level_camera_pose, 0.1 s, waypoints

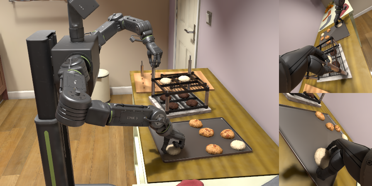R 124 680 1018, 0 100 0, 89 0 46, 42, tips 12 2 99, 13 77 101, 6 37 62, -8 34 55, -18 33 50. L 65 494 1507, 1 100 0, -61 0 79, 10, tips 12 -28 104, 20 -49 105, 5 -50 105, -8 -36 47, -18 -35 43. Camera 1551, 0 39 92, 100 1 0
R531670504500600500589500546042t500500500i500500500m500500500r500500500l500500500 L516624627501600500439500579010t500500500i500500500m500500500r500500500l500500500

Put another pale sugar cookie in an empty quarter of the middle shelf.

R531670504500600500588500547042i500499500m500500499r500500499 L516624627500600500439500579000t502485495i498508497m500506497l501502502
